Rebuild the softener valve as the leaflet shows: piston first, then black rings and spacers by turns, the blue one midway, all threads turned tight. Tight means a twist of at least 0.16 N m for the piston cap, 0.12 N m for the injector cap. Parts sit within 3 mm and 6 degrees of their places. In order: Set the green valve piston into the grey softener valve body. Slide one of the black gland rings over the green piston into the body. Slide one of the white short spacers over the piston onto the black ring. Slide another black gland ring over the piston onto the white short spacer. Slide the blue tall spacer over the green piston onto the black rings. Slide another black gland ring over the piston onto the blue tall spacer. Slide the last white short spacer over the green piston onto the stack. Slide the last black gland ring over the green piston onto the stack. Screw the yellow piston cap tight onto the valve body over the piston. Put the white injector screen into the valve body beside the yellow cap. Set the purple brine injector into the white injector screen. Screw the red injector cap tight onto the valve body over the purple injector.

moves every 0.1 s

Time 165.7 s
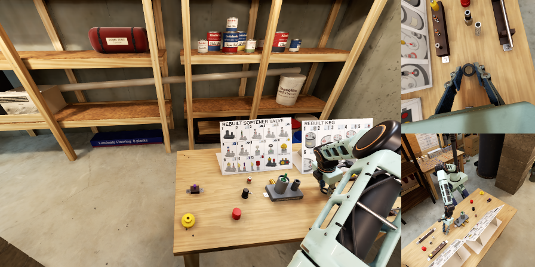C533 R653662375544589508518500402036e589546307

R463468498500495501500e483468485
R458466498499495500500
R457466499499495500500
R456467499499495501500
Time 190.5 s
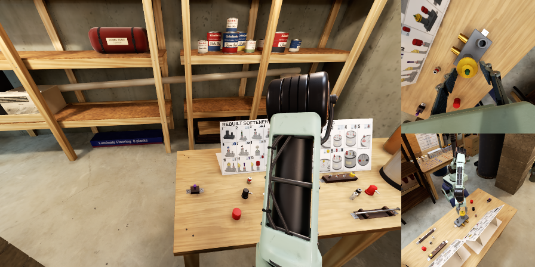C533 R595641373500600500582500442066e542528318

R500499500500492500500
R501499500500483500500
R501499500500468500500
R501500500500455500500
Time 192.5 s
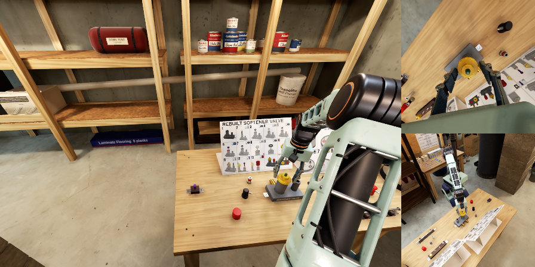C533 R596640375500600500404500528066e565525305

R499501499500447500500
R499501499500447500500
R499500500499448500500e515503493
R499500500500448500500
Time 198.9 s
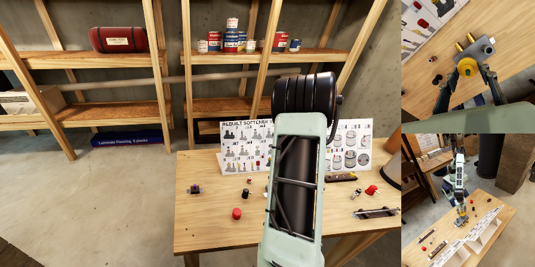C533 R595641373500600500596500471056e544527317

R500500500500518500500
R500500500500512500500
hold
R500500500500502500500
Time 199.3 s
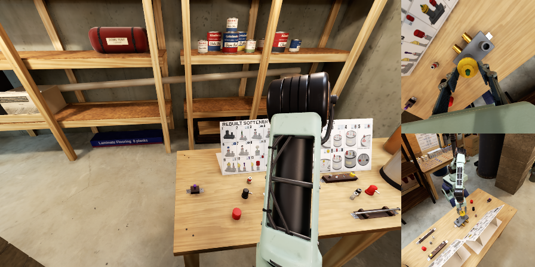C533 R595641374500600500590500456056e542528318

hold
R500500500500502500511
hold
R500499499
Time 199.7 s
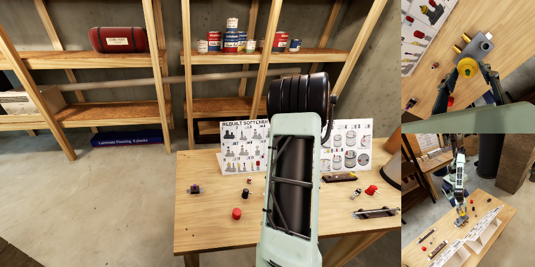C533 R595641374500600500589500455066e542528318

hold
R500500500
hold
hold
R500488500
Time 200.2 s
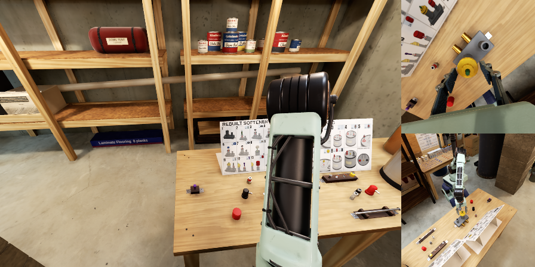C533 R595640373500600500589500455067e542528318

R501475500500497500500
R506468500500485499500
R512466500499472497497
R517469498498459496500
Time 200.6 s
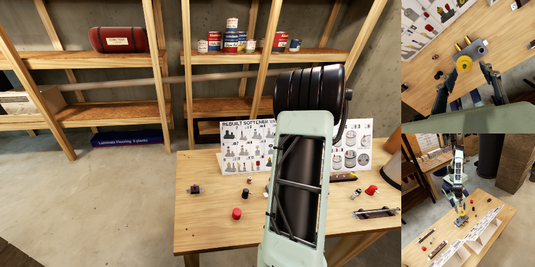C533 R599626373503600500599497484064e542523313

R520476498498452496496
R524484499497449496500
R526492498496448496500
R528501498495448496500
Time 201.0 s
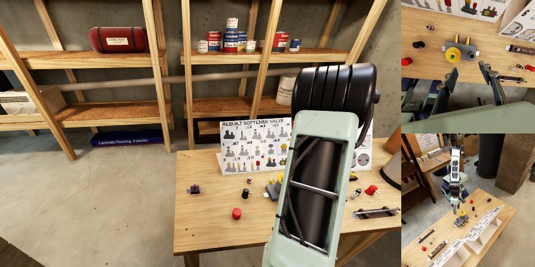C533 R610620372510600500580492559062e548522309

R530507498495447495496
R530512498495448495500e521504497
R531513498494448495500e523505496
R532514498492448495500
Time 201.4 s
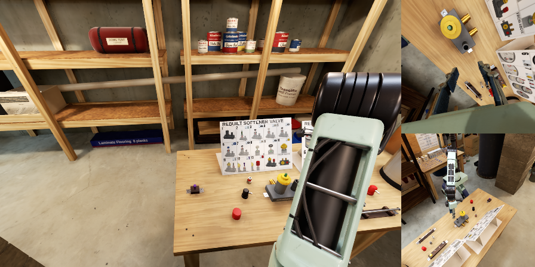C533 R623625371517599501513497599058e557524308

R531514498490448494497
R530513498490449494500
R530513498490449495500
R532513498489449495500
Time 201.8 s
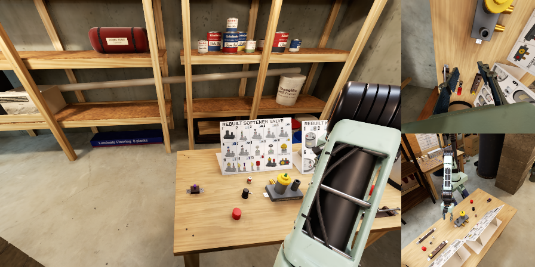C533 R637631370524597501440514579055e566528308

R532514498487449494496
R531514498486449494500
R531514498485449494500
R531513497485450494500
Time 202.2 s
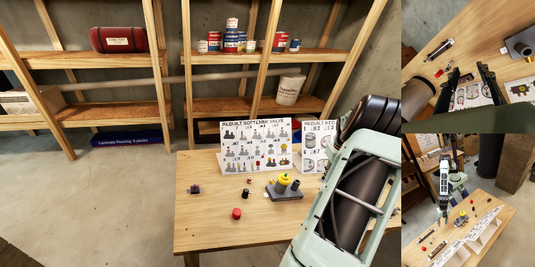C533 R651637369531595501405531510051e576534308

R531513497485450494497
R531512498484451494500
R531512498482451494500
R532512498481451493500
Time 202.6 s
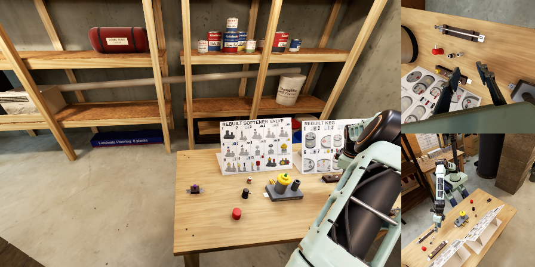C533 R665643368537593502430530435048e585541306

R532512498481451493496
R531511498480453494500
R531510498480455493500
R524508499484464494500
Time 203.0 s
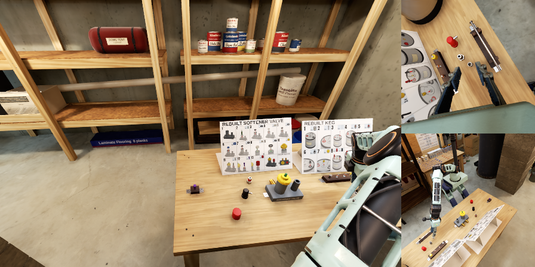C533 R678648367544590503491508401045e594549304

R517506499489474496500
R509503499494487498500
R503501500498496499500
hold
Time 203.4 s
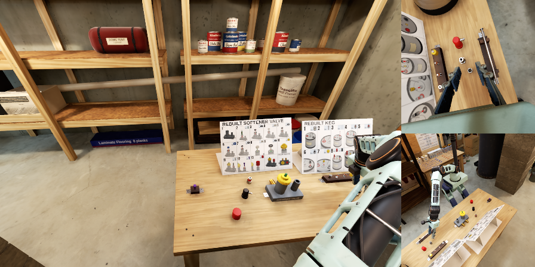C533 R682649367545589504509500400045e597553303

hold
R500507499501500500490
R500514499500500500485e504506499
R500519499
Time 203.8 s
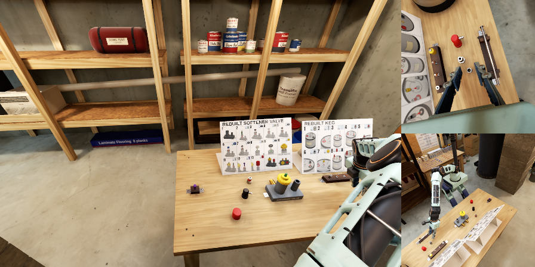C533 R682653367545589504509500400033e597554303

R500519500
R499515500
R500509500
R500504500
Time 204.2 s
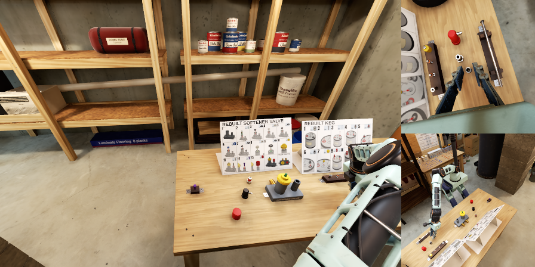C533 R682659367545589504509500400029e598557305

hold
hold
R500500500500500500470
hold
hold
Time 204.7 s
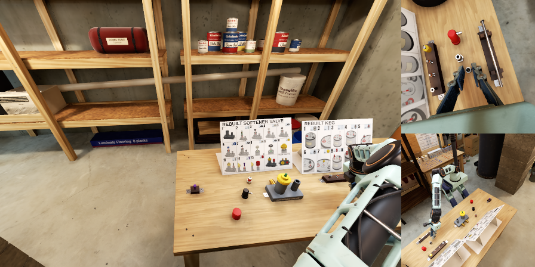C533 R682659367545589504509500400017e598557305

hold
hold
hold
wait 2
R496491500
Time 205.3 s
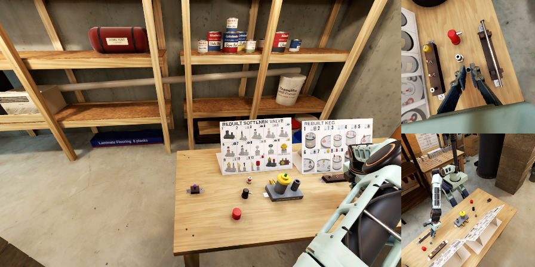C533 R681659367545589504509500400014e598557305

R490483499500499500500
R475478497500497500500
R461478496500496500500
R454478496500495501500
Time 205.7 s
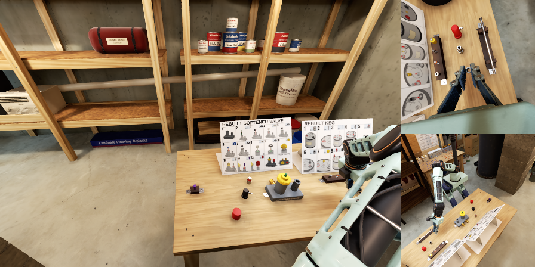C533 R669649366546588507514501401014e592544302

R453480496499495501500
R452482496499495501500
R451483496499495501500
R450484496500495501500
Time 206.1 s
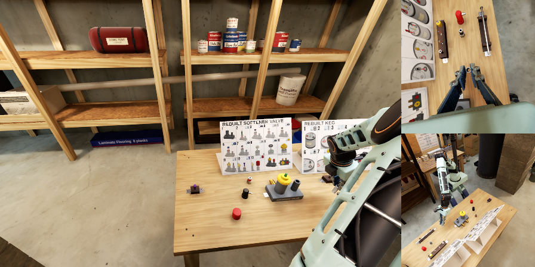C533 R648641364545589510522500402014e579529297

R451485497500495501500
R450487497499495501500
R450489496499495501500
R450491496499495501500e476483487
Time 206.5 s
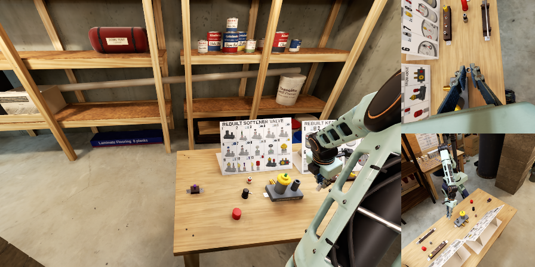C533 R626635362544589514529501404014e566518292

R453493496499495501500e478486488
R462495497499496501500e482490491
R473496498
R487499500500499501500
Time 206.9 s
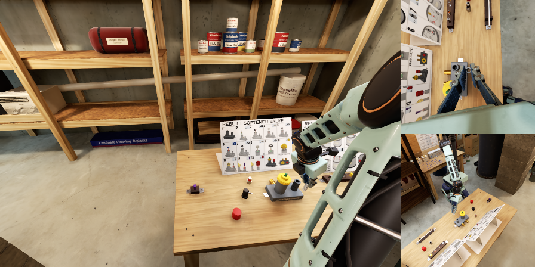C533 R611633361543589516534500406014e557513288

hold
R500501500
hold
R500500502
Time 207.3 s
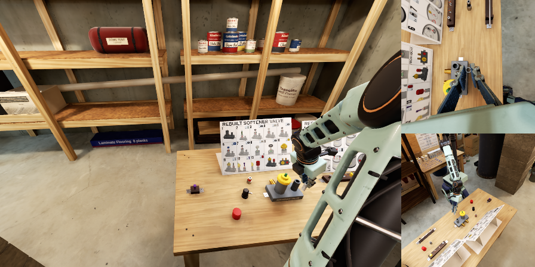C533 R611633361543589516534501406014e557513287

R502500512
R504501523
R506501531
R506501532500500499500
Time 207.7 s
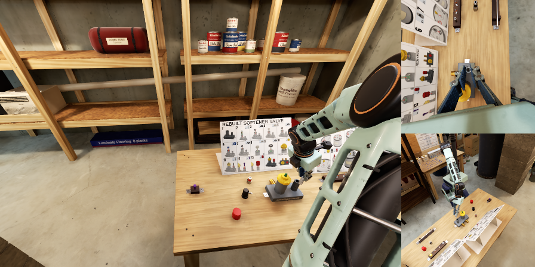C533 R613634371542589515534500406014e561517293

R504504522
R501508509
R500509501
R500508500
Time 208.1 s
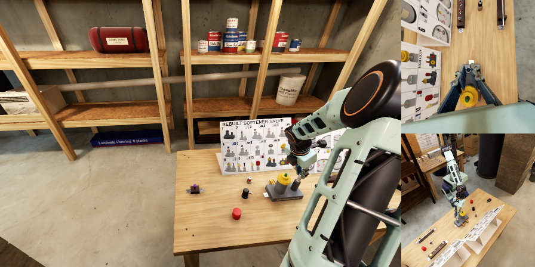C533 R613637375543589516534500406014e563520298

R500511501
R500514500
R500515499
R500513500
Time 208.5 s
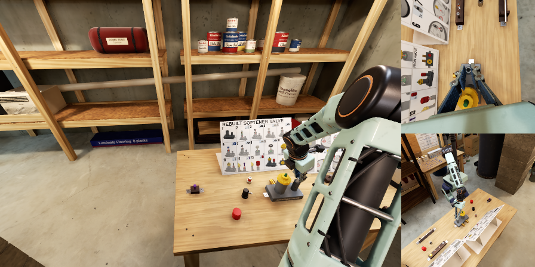C533 R613643375543589516534500406014e564522301

R500508500
R500503500
hold
hold
R500500500500500500515
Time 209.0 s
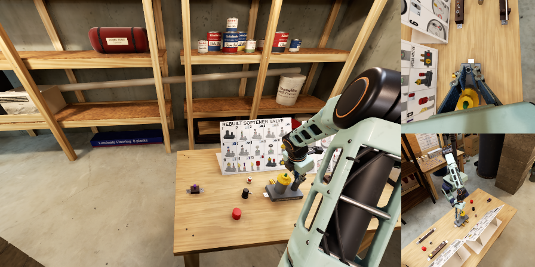C533 R613644375543589516534500406014e564523302

hold
hold
hold
hold
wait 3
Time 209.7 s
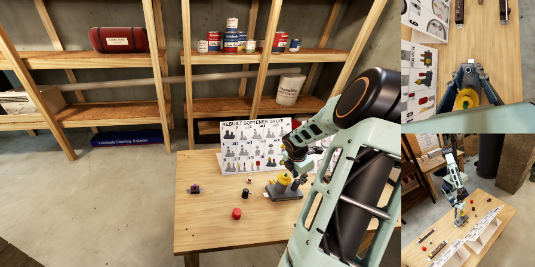C533 R613644375543589516534500406030e564523302

R499489500
R496476500500499500500
R487465500499495501500
R476460501499491502503
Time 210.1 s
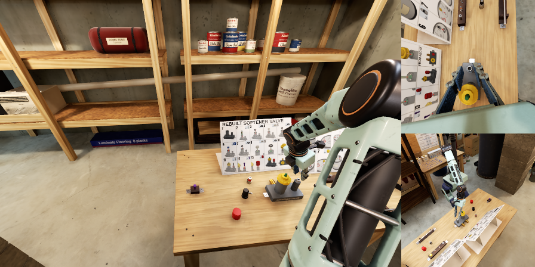C533 R611635375542589517537500407030e561519296

R468460501498489502500
R463466501498489502504
R455480503498488502500
R450495503498488501500
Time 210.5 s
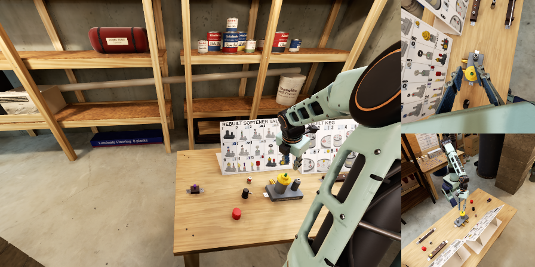C533 R595621376537590522553499415034e554512287

R447507504499489501500
R448513503500489501500
R448515503499489501500e493499503
R450515503499489501504e495501506
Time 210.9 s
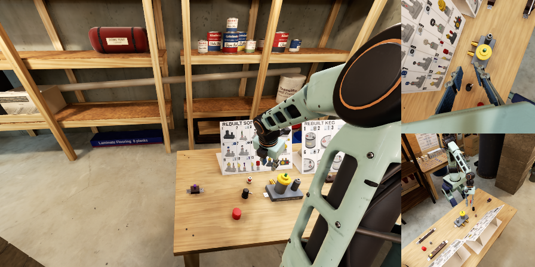C533 R571625378532591527566499425034e548511287

R449515503499489501500e494501507
R448515503500489501500
R449515504500490501500
R448515504500489501500
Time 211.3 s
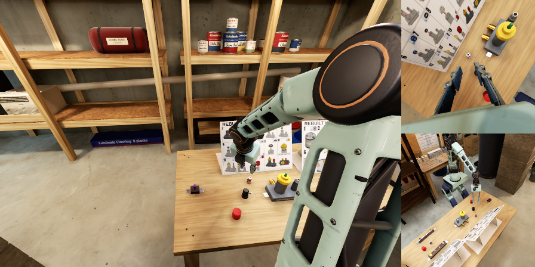C533 R549632379527591531578499437038e545512291

R449515503499489501500
R449514503499489501503
R449514504500489502500
R449515503500489502504
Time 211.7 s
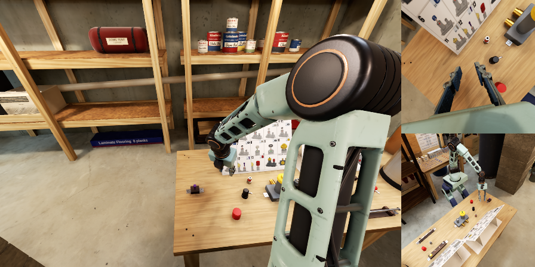C533 R526638381520592534587499451041e540514298

R450515502500490501500
R449515501500489501500
R450515497500489501500
R453515494501490500500e486510516
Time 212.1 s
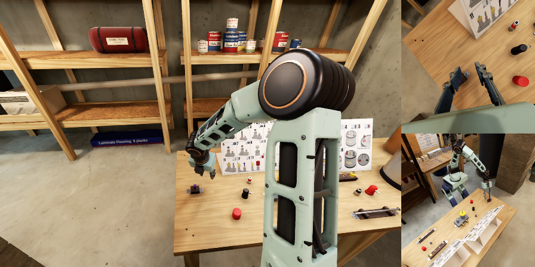C533 R504645381514592537594500465042e534519307

R463513493501492500500e488508513
R475509494500494501500
R488504496500497501500
R497501499
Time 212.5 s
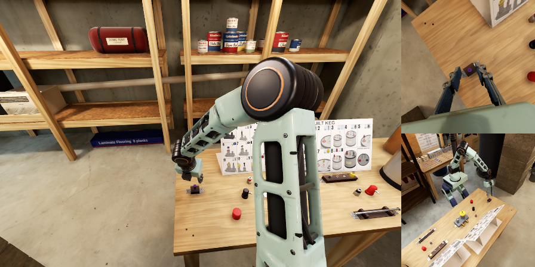C533 R492649378511592539597500474042e530521311

hold
hold
R500507500500500500492
R500514499500500500487
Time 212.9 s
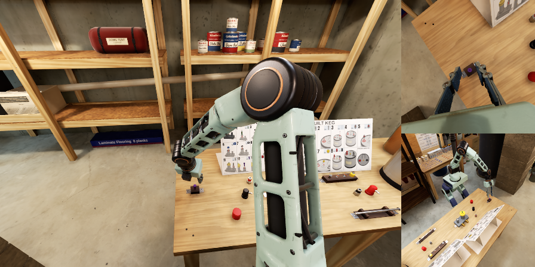C533 R492650378510592539597500474041e530522312

R500519499
R500519499
R500515499
R500509500
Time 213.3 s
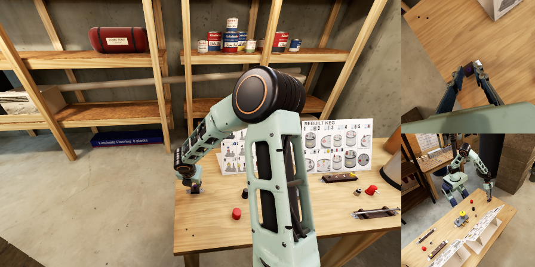C533 R492658378510592539597500474029e527525316

hold
R500501500
hold
R500500500500500500471
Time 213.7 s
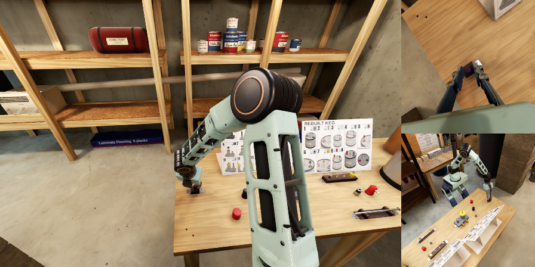C533 R492659378510592539597500474029e527526317

hold
hold
hold
hold
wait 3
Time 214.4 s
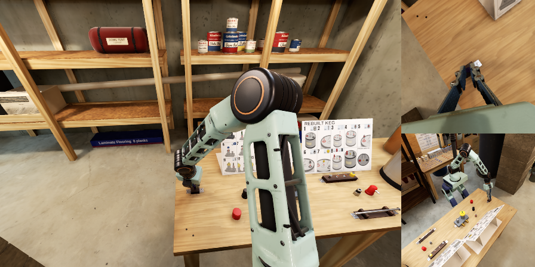C533 R492659378510592539597500474013e527526317

R500489500
R504479501
R521478502500504500500
R539483505499508500500
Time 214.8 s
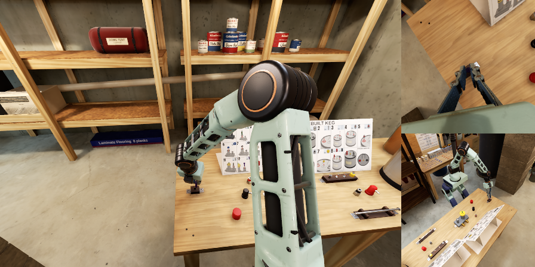C533 R496652379511592539596500472013e530522312

R547486507499510501500
R550487507499511500500
R551487507499511500500
R550487508500511500500
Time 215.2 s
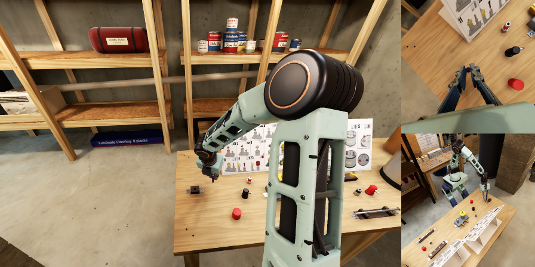C533 R517646381516592535590501457013e539518305

R550487507500511500500e519497490
R549487507499511500500
R550488507499511500500
R550488507499511499500
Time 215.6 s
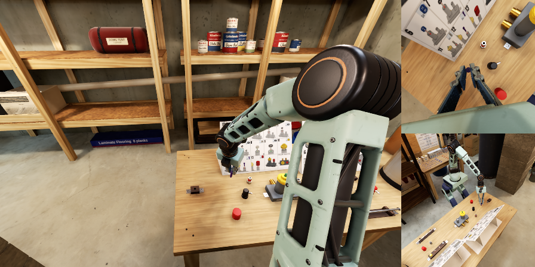C533 R539640384521593531582501442013e547517301

R549487507500510499500
R550487507500511500500
R550488507500511500500
R550489506499510500500
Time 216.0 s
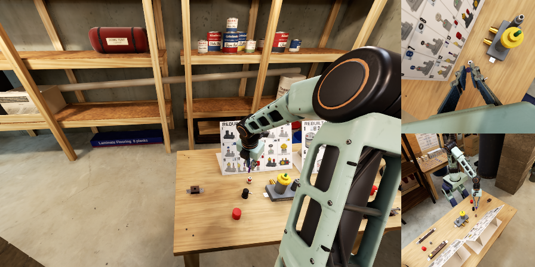C533 R561635388526593526571500430013e553517299

R551490504500511500500
R552493502500511499500
R552497500500511499500
R551500498501511499500
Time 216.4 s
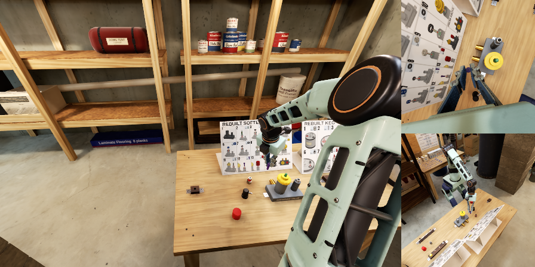C533 R584632389529593521559500419013e560520299

R551500494501511498500
R548501487501511498500e514505497
R537500474501512498500
R523498463501512498500
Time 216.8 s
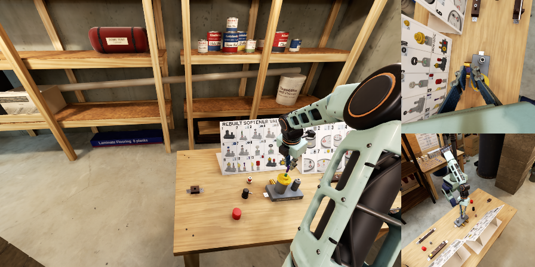C533 R604632382534592517544500410013e565521297

R509496465501509498500
R503498473500506499500
R500500487499503500500
hold
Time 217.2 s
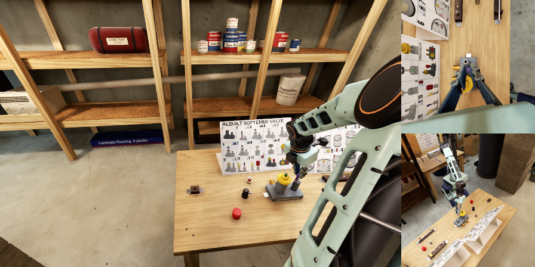C533 R607631371538592514535500406013e561516291

R500500500
hold
R501500501
R507500506
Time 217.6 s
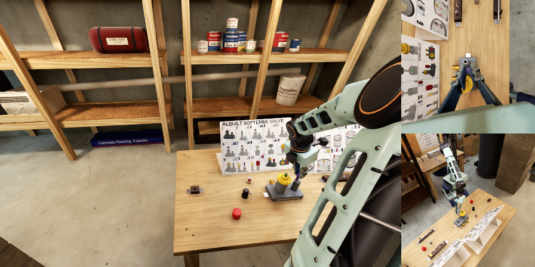C533 R607631371537592514535500406013e561516292

R514501510
R516504511
R514506509
R507507505
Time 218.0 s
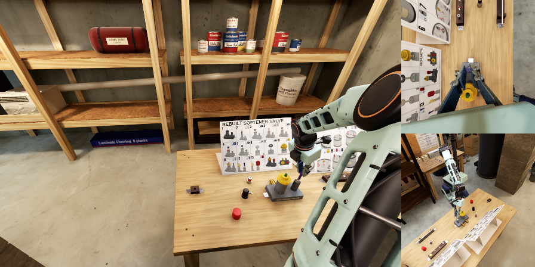C533 R614633375537592513535500406013e566520295

R502507502
R500507500
R500508500
R500510500
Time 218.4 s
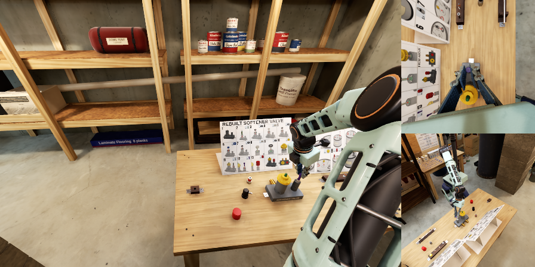C533 R614636375537592514535500406013e567521297

R500512500
R500513500
R499512500
R499506500
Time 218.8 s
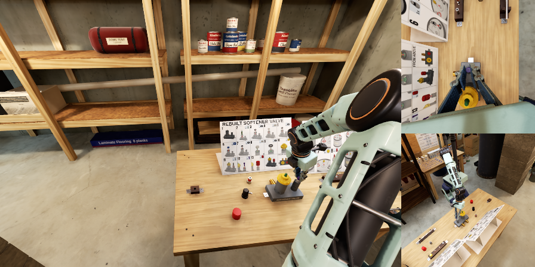C533 R613642375537592514535500406013e567523299

hold
hold
R501500500500501500516
hold
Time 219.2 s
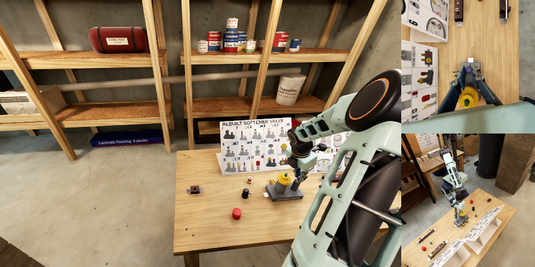C533 R614642375538592514534500406020e568523299

R500500500500500500500
hold
hold
hold
R499490500
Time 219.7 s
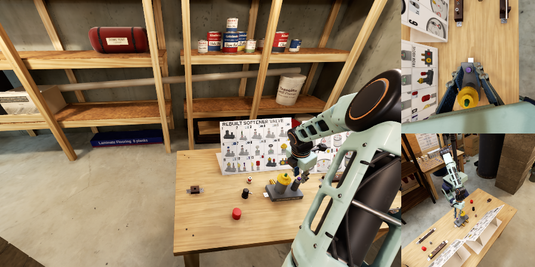C533 R614642375538592514534500406029e567523299

R497478499500499500504
R487467495498497502500
R476464490496494504505
R466470486495492505500
